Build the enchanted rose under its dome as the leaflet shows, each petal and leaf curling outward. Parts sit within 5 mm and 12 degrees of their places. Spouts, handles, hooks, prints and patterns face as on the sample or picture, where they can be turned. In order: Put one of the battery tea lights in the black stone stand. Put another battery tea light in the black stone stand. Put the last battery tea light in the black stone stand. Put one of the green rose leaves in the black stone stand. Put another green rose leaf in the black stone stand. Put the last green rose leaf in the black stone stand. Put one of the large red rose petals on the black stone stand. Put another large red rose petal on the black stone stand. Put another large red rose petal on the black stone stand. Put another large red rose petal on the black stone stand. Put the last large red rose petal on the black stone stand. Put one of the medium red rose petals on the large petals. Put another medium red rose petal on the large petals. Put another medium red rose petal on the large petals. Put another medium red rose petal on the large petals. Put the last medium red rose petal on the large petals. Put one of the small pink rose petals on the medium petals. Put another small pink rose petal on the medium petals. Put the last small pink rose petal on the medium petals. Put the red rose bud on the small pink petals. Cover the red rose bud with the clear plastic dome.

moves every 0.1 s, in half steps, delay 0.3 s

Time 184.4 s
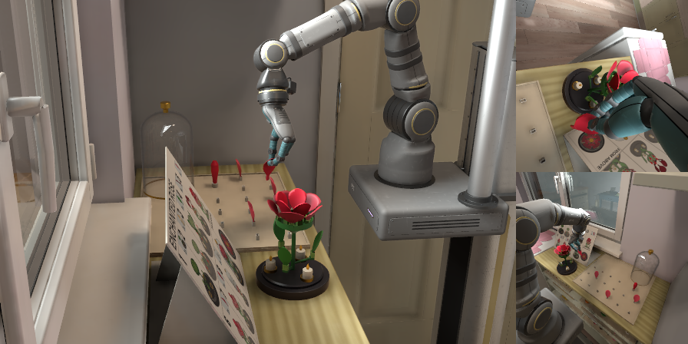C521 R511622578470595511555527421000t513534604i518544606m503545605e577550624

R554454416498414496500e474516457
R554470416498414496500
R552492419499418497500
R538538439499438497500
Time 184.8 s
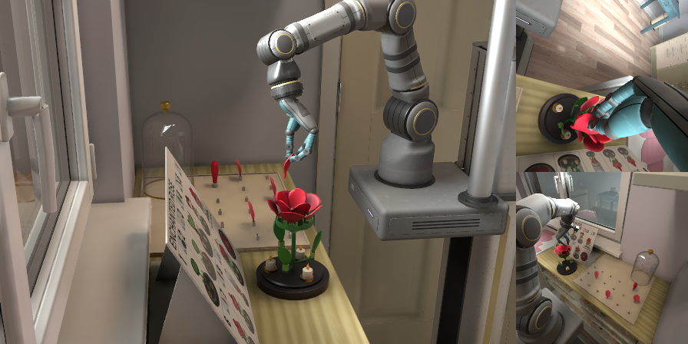C521 R520614564469595495586525456000t513534604i518544606m503545605e574552621

R522578462499460497500
R509590484
R505576496
R502546501
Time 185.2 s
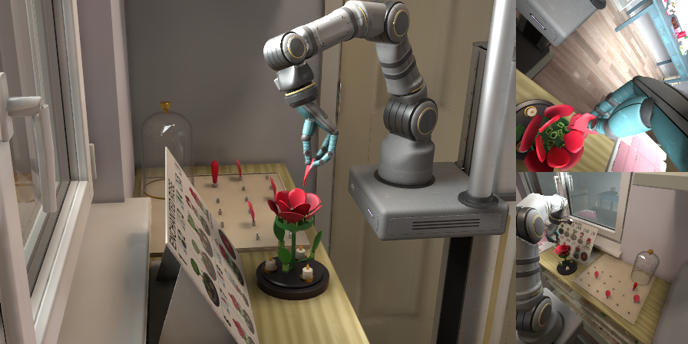C521 R529617550477596482597523498000t513534604i518544606m503545605e568556611

R499522502499500502500
hold
hold
hold
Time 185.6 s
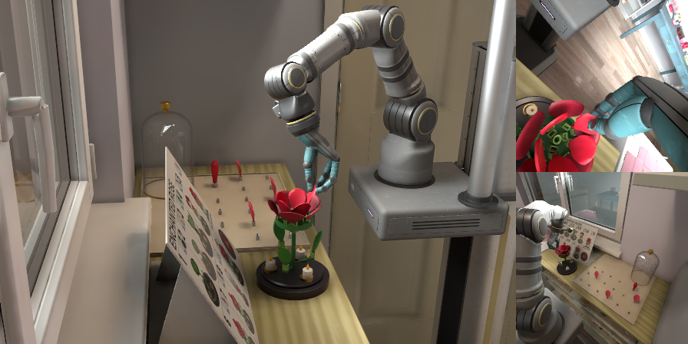C521 R529627549478596481597523501000t513534604i518544606m503545605e567557610

hold
hold
R498498503
R498496503
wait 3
R498502503502498501500
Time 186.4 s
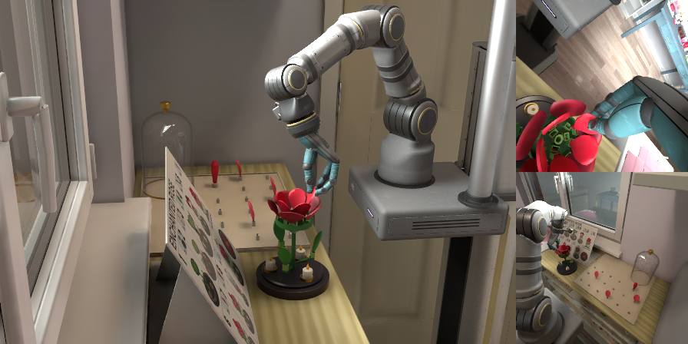C521 R529627549477595481597524501000t513534604i518544606m503545605e567557610

R498504503502496504500
R498508503502494504500
R498510503502496504500
R498512503
R498514503
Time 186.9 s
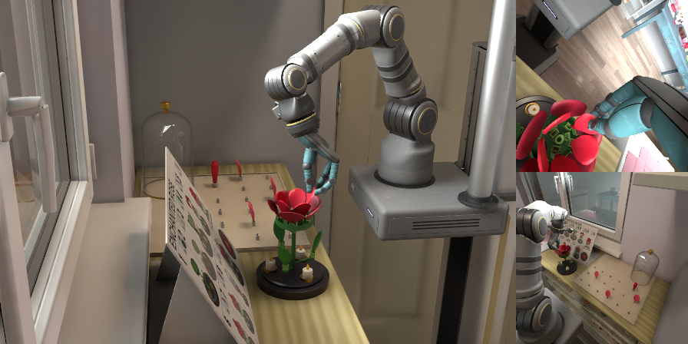C521 R529627549477595481597524502000t513534604i518544606m503545605e567557610

R498514503
R496516502
R496518502
R497520501
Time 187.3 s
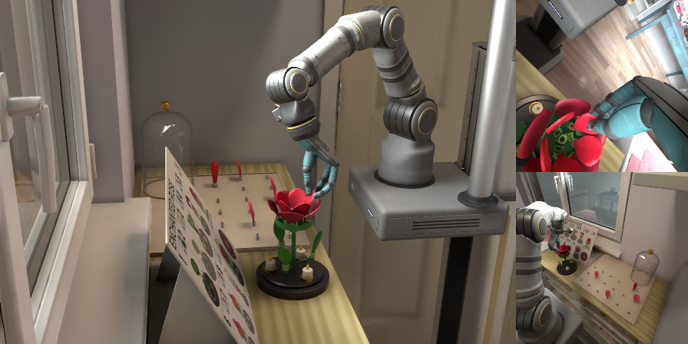C521 R529629550475595482597526504000t513534604i518544606m503545605e567557610

R497516501
hold
hold
hold
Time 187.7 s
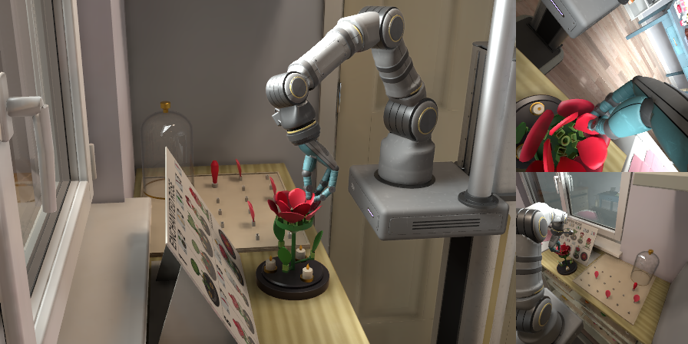C521 R529631550475595482597526504000t513534604i518544606m503545605e566558609

R496504502t501508498i499494498m500497499
R499502502t500503499i500498499m500499499
R499500502t500499500i500501500m500501500
R499498502i500502500
Rt501499500i500502500m500502500
R501494503t501498500i500502500m500503500
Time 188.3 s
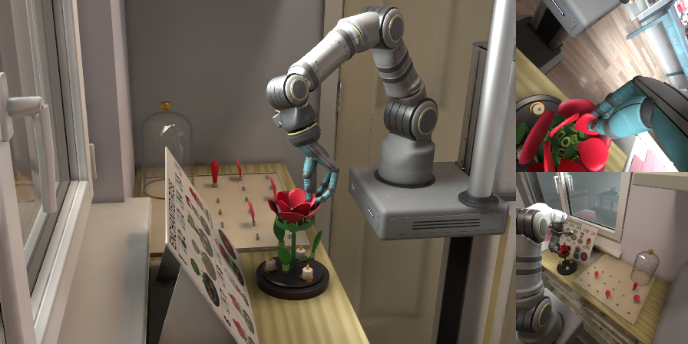C521 R529631550475595482597526504000t513534605i518544606m503545605e566558609

R504480505t500497500i500503500m500503500
R508464509500502500500i500503500
R502456520500518500500i500503500
R493458528499538502500
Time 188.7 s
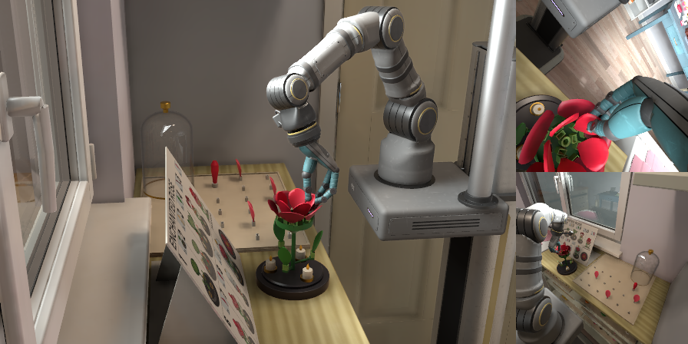C521 R529631550475595482597526504004t513531605i519547606m503548604e567557610

R480472539499560502500i499501500
R470484543499574502500t500498500i499501500m500501501
R465496544499582502500
R462500545499584502500
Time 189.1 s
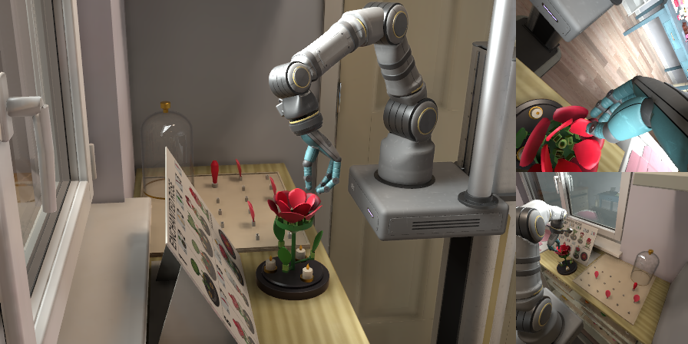C521 R530626552474595484596526496008t513529605i519550606m503550605e569555612

R460500544499586502500m500501500
R458500545499586502500
R459500543497586501500
R458502545496584502500
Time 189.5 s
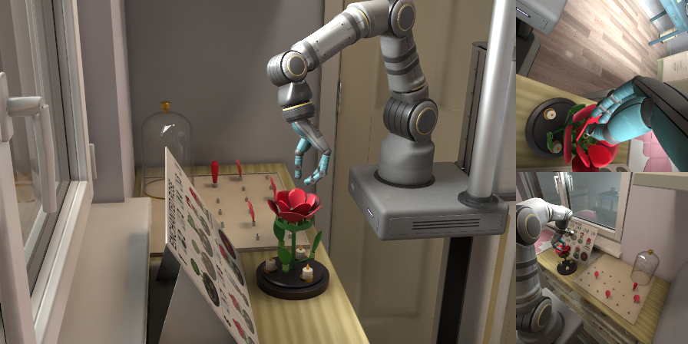C521 R524624559468595496586527456010t513528605i518551606m503551606e574552618

R458502545498584503500
R458502545498584503500
R456502544498584503500
R456500544497584505500
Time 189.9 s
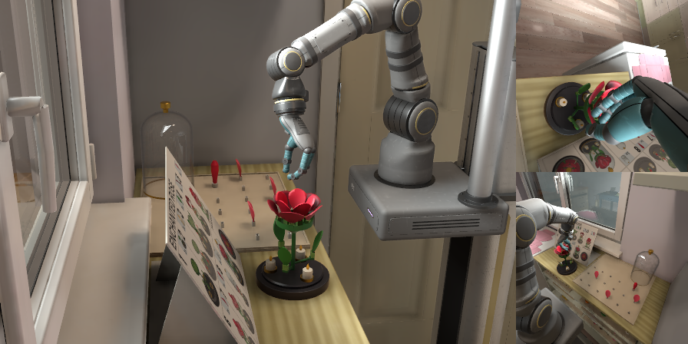C521 R518624566469595511555527421011t513528605i518551606m503551605e578550622

R456500544497584505500
R456500544496586507500
R456502544496586507500
R454502543498584508500
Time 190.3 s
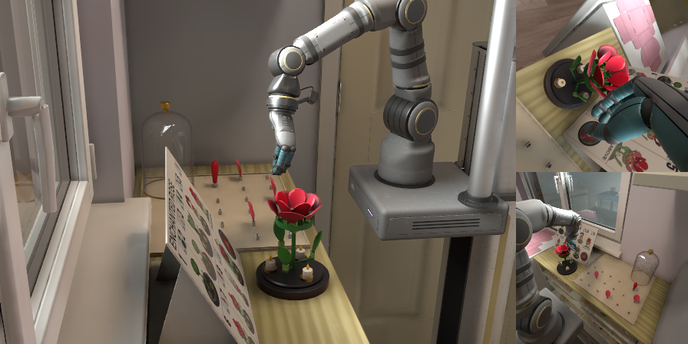C521 R511625574475594523512527404011t513528605i518551606m503551605e581549624

R454502543498584508500
R454502543499584509500
R454502543499584509500
R455504546501584510500
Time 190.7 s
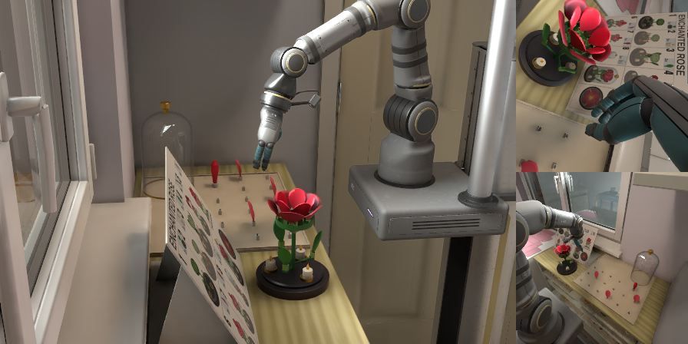C521 R504625581485594531465525409011t513528605i518551606m503551605e583549626

R457516549503584511500
R463536552503584511500
R475574559503578511500
R490608561504566509500
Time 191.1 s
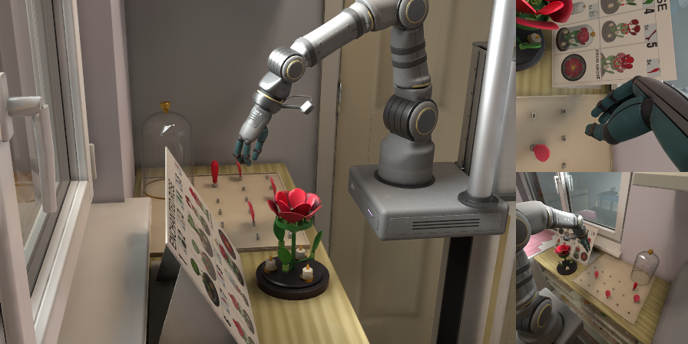C521 R497625588497593536427522435011t513528605i518551606m503551605e582549625

R506628557503548506500
R517626547502530504500e467520458
R519602534501518503500
R515574525
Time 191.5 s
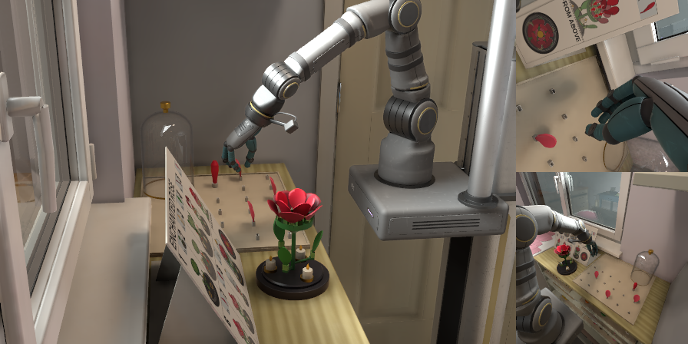C521 R493635597508593536406518473011t513528605i518551606m503551605e576551621

R508542514
hold
R501506503
hold
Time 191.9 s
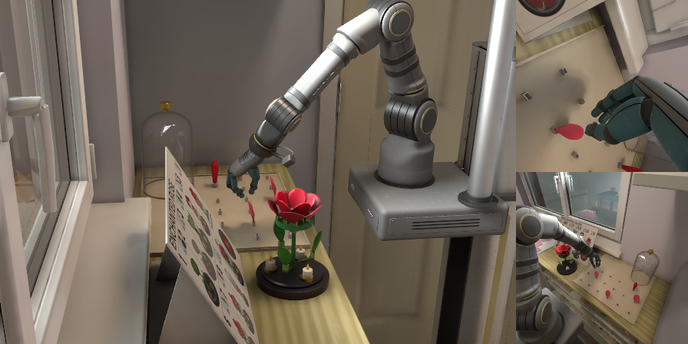C521 R496653603511593536402517487011t513528605i518551606m503551605e572554615

hold
hold
R500510507
R503520511
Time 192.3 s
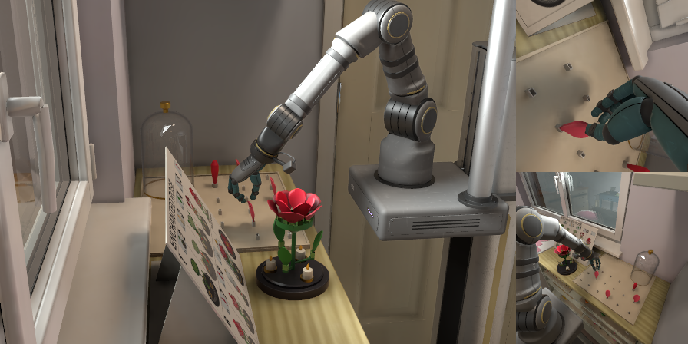C521 R496656604511593536402517487011t513528605i518551606m503551605e571554613

R504528514
R504528514
R501520510498500499500
hold
hold
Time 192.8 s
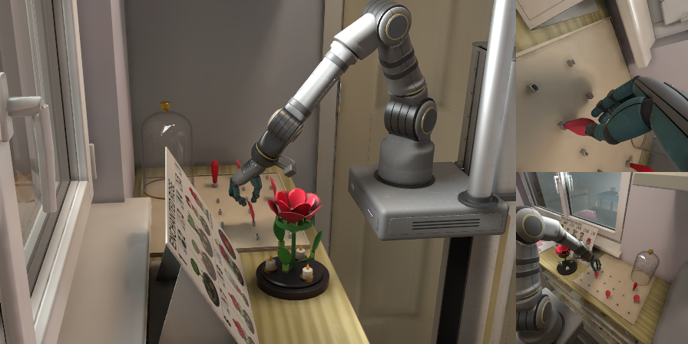C521 R497659606511593536402517487011t513528605i518551606m503551605e570555612

Rt500504500i500496500m500497500
Rt500506500i500494500m500495500
Rt500506500i500493500m500495500
Rt500506500i500494500m500494500
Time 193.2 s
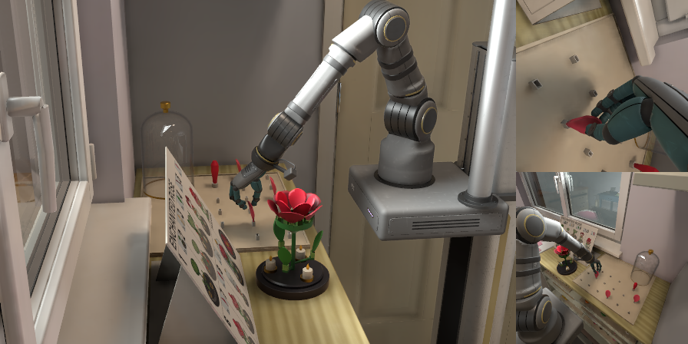C521 R497661607512593536402517487011t513528605i518551606m503551605e569556612

Rm500496500
R499494502t500505498i500495498m500499499
R499486502t501510495i499494497m501499498
R497472501t502514494i499494497m501498498
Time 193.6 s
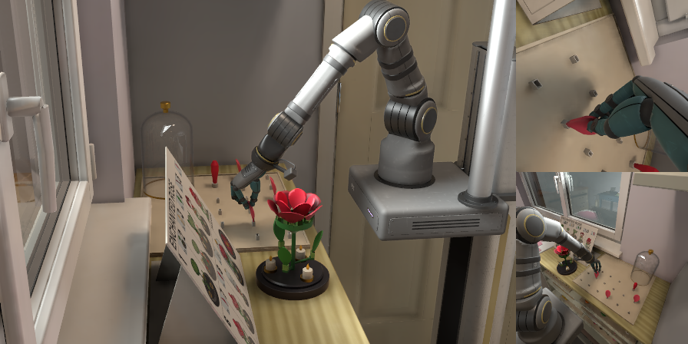C521 R497661607512593536402517487000t513533605i518545606m503545606e569556612

R497462501i499495498
R497460501t502513496
R497466501
R497478501
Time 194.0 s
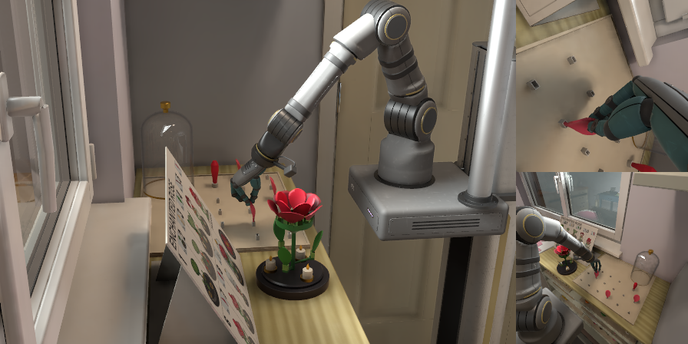C521 R497658606512593536402517487000t512532605i517542605m504545605e570555613

R497488501
hold
hold
hold
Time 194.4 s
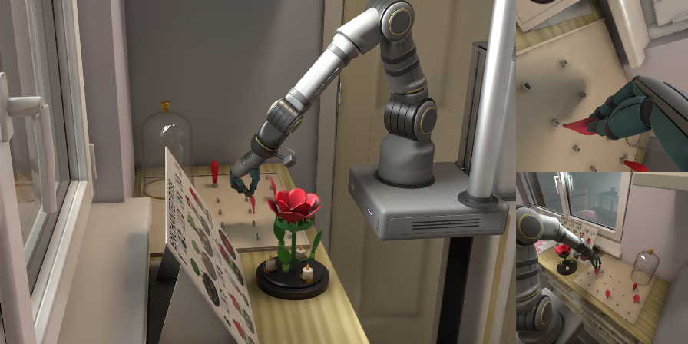C521 R497653606512593536402517487000t512532605i517542605m504545605e572553616

R503488488
R509474473502498501500
R516450445501496503500
R524430424500494504500t504513495i500496498
R530412402498492503500
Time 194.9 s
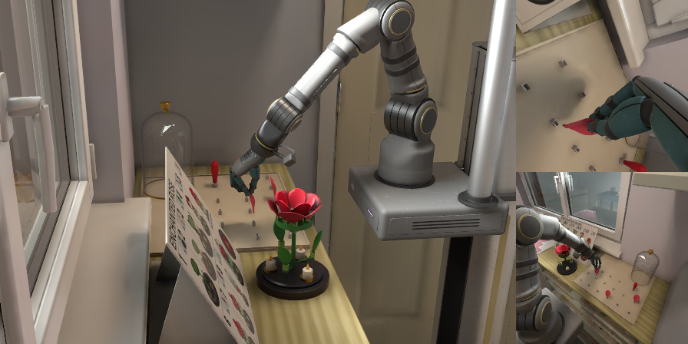C521 R496653606512593536402517487000t512533605i517542605m504545605e573553616

R534400390498490503500
R538396383500490504500
R539392381500488504500
R539392381499490506500
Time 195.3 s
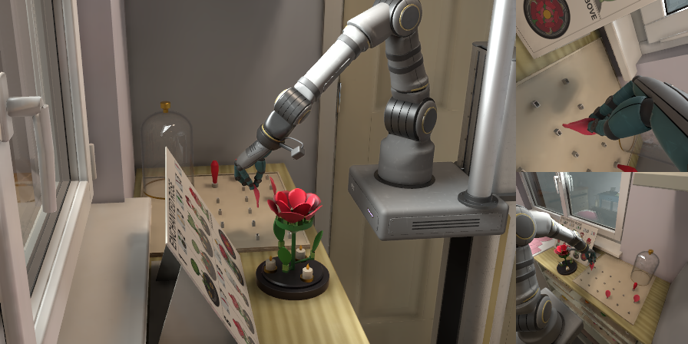C521 R500643595509593536402515484000t512533605i517542605m504545605e578551618

R537392380497490505500
R537394380497490505500
R538400379498488503500
R538434379498488503500
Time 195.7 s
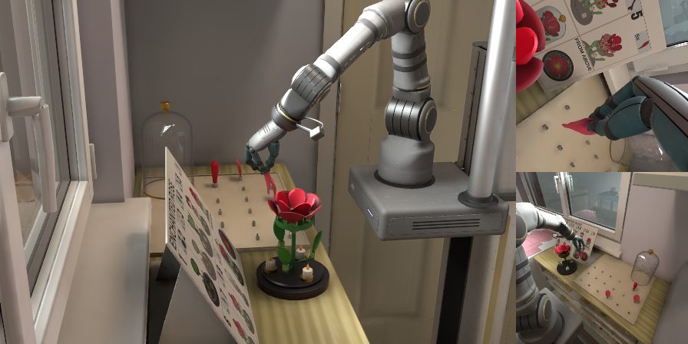C521 R506623574503593536403512478000t512533605i517542605m504545605e582550618

R537478385498490503500
R527538414498492503500
R516580449
R506590482
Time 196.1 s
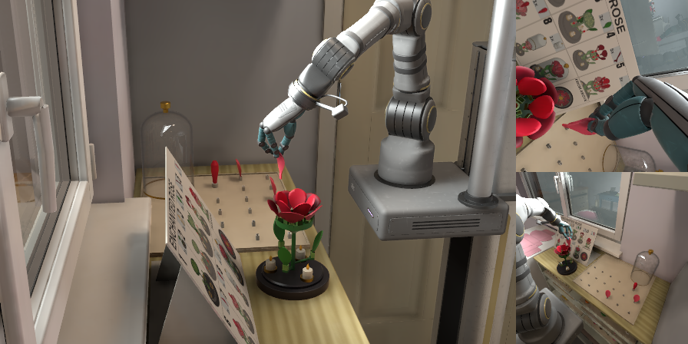C521 R512610556499594535404509472000t512533605i517542605m504545605e582551613

R501576498
R499546502
hold
hold
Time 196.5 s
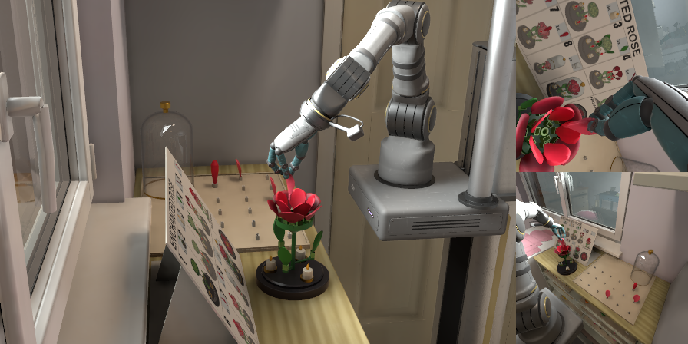C521 R516618545496594534405508469000t513533605i517542605m504545605e579554606

R498500503
hold
hold
R497502505
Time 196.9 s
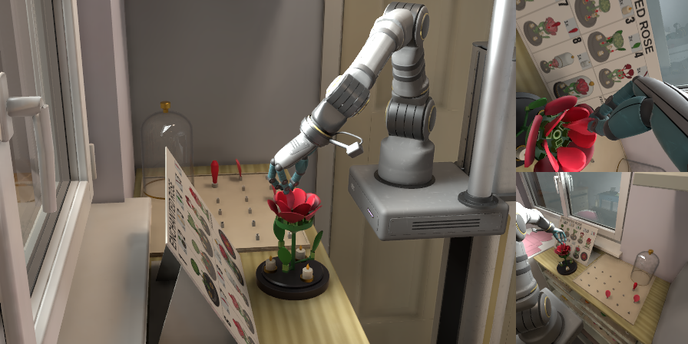C521 R516624544496594534405508469000t513533605i517542605m504545605e579555605

R497504505502500501500
R496508507
R497510505
R498514503
R499516502
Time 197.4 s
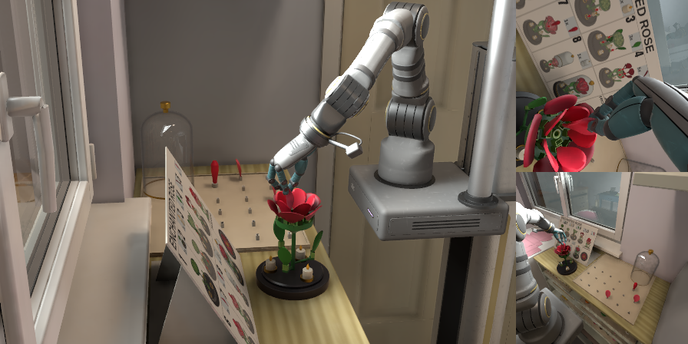C521 R515625545496594534405508469000t513533605i517542605m504545605e579555605

R499516502t504513495i500496498m499499499
R499516502
R498512503
hold
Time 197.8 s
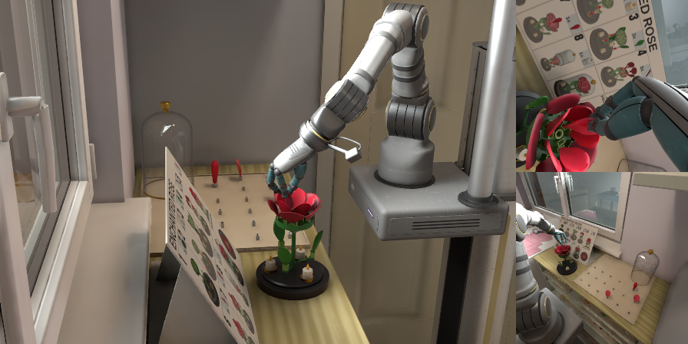C521 R515627545496594535405507469000t513533605i518542605m504545605e579556604

hold
hold
Rt503510497i500498499m500499500
Rt501503499i500499500
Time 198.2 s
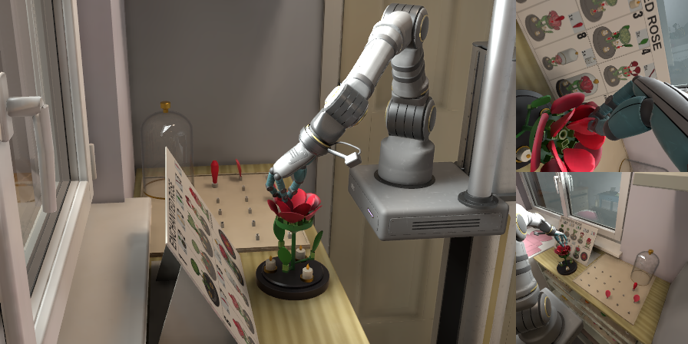C521 R515629545496594535405507469000t513533604i518542605m503546605e578556604

Rt500499500i500501500m500501500
Rt500499500
Rt500498500i500502501m500502500
Rt501498500i500504501m500503500
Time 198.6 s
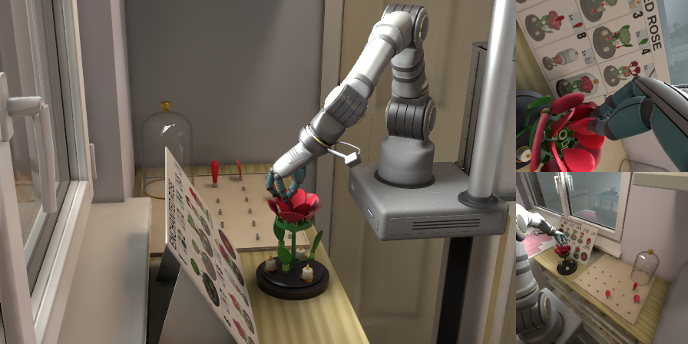C521 R515629545496594535405507469000t513532605i518543606m503546605e578556604

Rt501498500i500505501m500503500
Ri500505501m500501500
Ri500504501m500499500
Rt500501500i500509501m500499500
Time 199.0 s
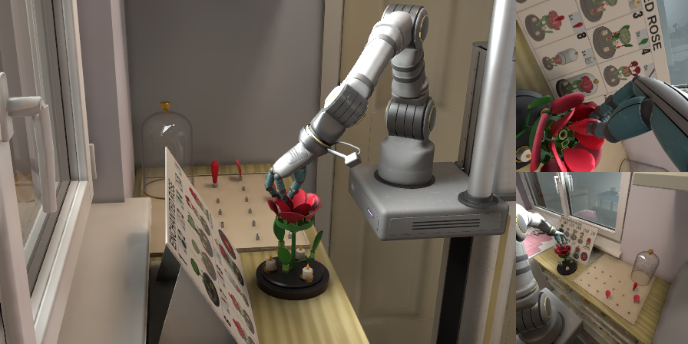C521 R515629545496594535405507469004t513529605i518543606m503548605e578556604

Ri500508501
Ri500508500m501501500
Ri501507500
Ri501507499
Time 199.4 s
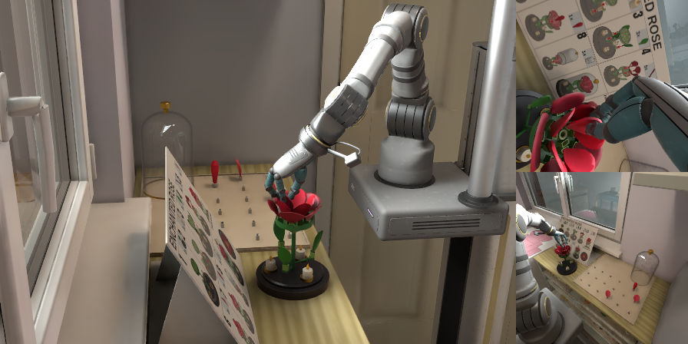C521 R515629545496594535405507469006t513529605i517546607m503548605e578556604

R497496501i501504498
R499486495
R500470488
R501448482
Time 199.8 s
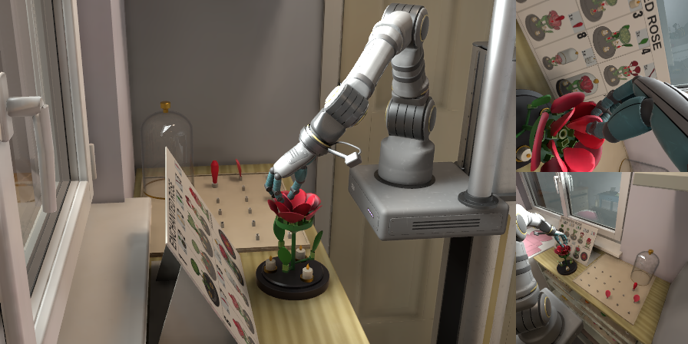C521 R515629545496594535405507469008t513529605i518550605m504549605e578556604

R501432478501500498500i500499501
R501432478i499497501
R501444482
R499466490
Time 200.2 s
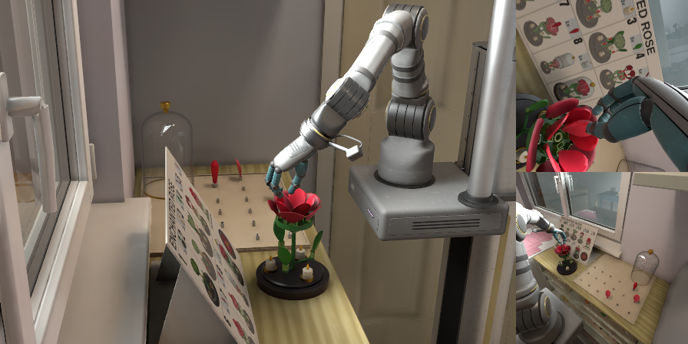C521 R515622543496594535405507469009t513529605i518553605m504549605e579556603

R499482497i500499500
hold
hold
hold
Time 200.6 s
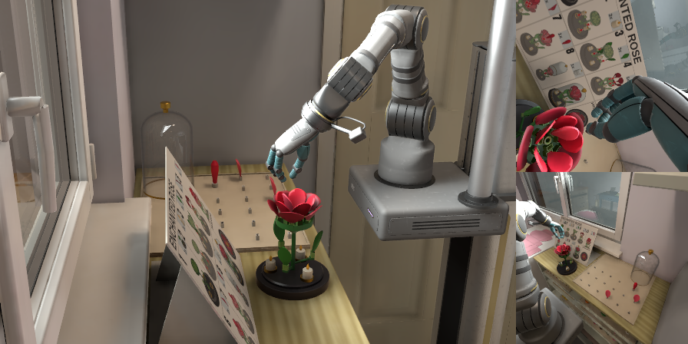C521 R516615540496594535405508469008t513529605i517550605m504549605e578556603

hold
R497500505 B499501500
R493500508 B498503500
R491498511 B497505500
R489498515 B496507500
R486498520 B495509500
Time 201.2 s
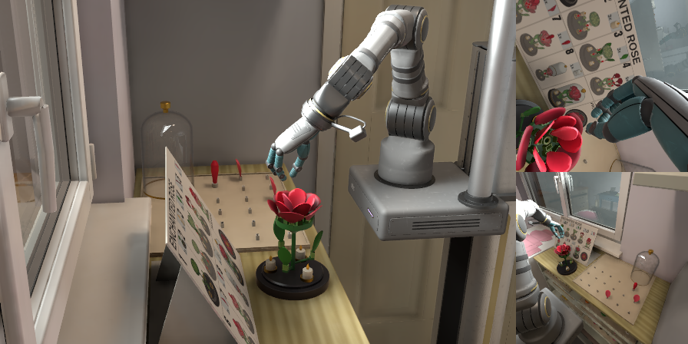C521 R516615540497594535405508469008t513529605i518550605m504549605e578556603

R483500525 B494510500
R480500526 B494511500
R478500529 B493513500
R476498533 B492514500
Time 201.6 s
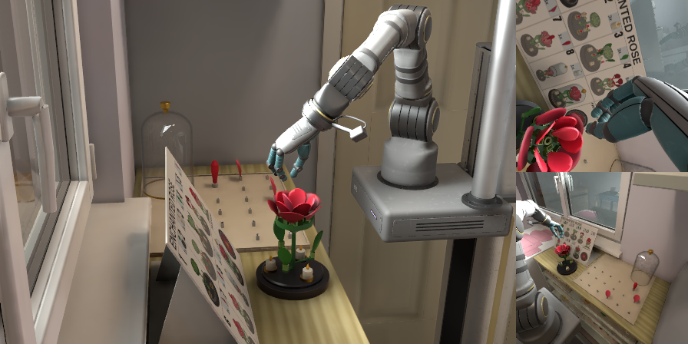C521 R516615540497593535405508469008t513529605i518550605m504549605e580556601

R476498533 B491514500
R475498534 B492514500
R474500536 B492514500
R473500535 B492514500
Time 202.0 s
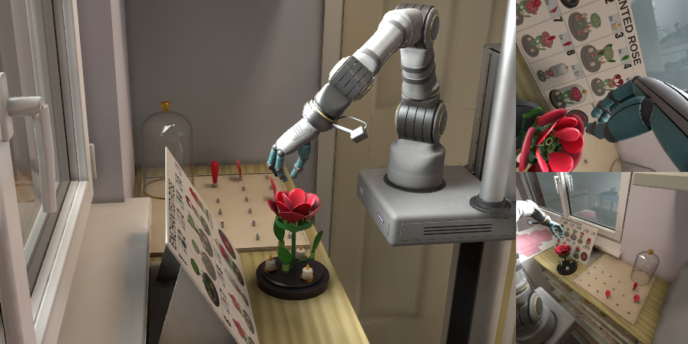C521 R516615539497594535405508469008t513529605i518550605m504549605e583555599

R476498533 B492514500
R479498532 B493513500
R479498527 B494511500
R480500526 B495509500
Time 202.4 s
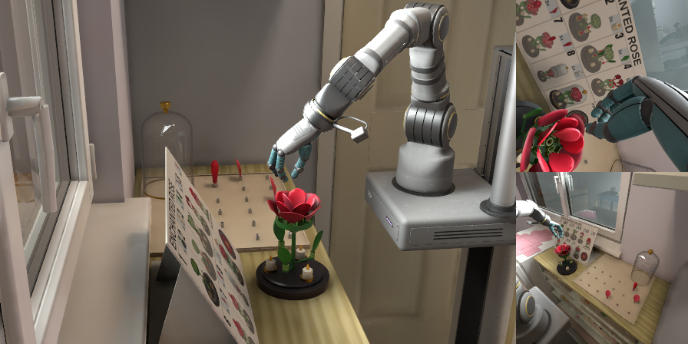C521 R516615539497594535405508469008t513529605i518550605m504549605e587554596

R484498523 B495508500
R487500518 B496506500
R491500511 B498504500
hold
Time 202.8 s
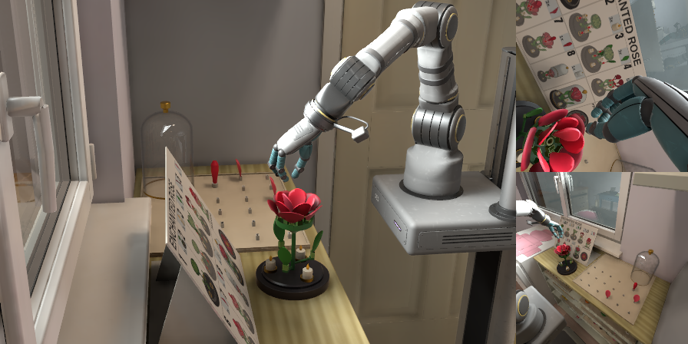C521 R517615539497593535405508469008t513529605i518550605m504549605e590553593

hold
hold
hold
R493504517498502499500t500499499i500501500m500501500
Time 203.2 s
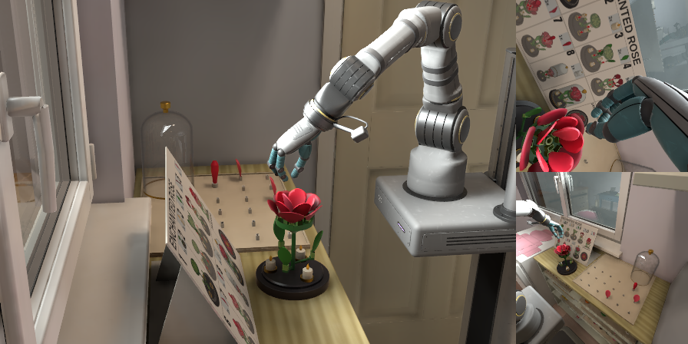C521 R516615539496594535405508469008t513529605i518550605m504549605e592553592

R485510538495504497500t500498499m500502500
R474520568491506495500t500498500
R466528594488508493500i500501500
R460536616486510492500
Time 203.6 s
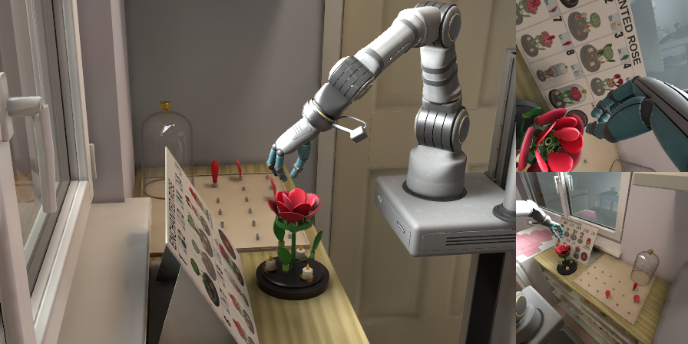C521 R516615540497594535405508469008t513529605i518550605m504550605e592553592

R457542633484512491500
R459544645483512490500
R464546650483512490500
R470546651483512493500
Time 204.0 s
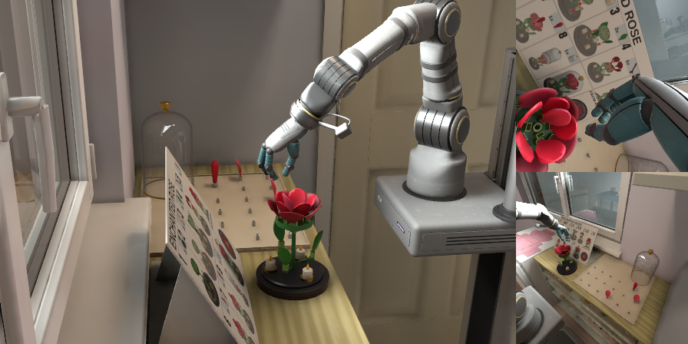C521 R511619552501595530404510472011t513527605i518551605m504551605e592551598

R476548653485512494500
R482546654485510494500
R487546654487510495500
R494546654487510495500
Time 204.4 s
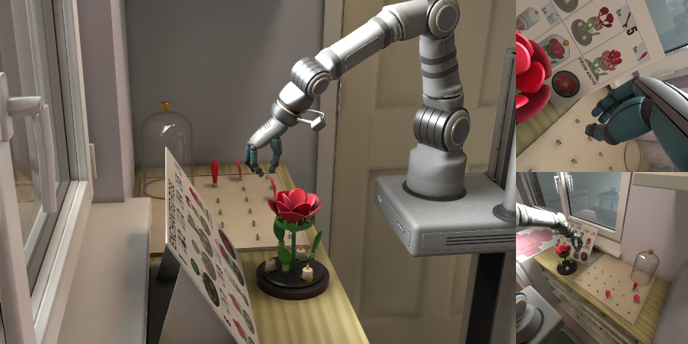C521 R505627575508598521403513478011t513527605i518551605m504551605e593550605

R499548652490508494500
R505548654490508494500
R510546654491506495500
R518546652492506498500
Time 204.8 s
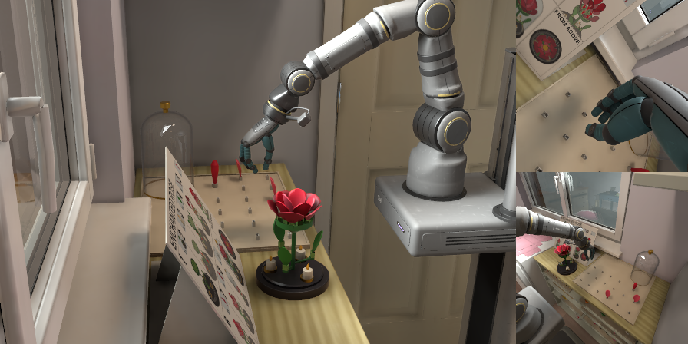C521 R503636603513599511403515483011t513527605i518551605m504551605e591550610

R523546648492506498500
R527550632
R526552610497504498500
R522552573
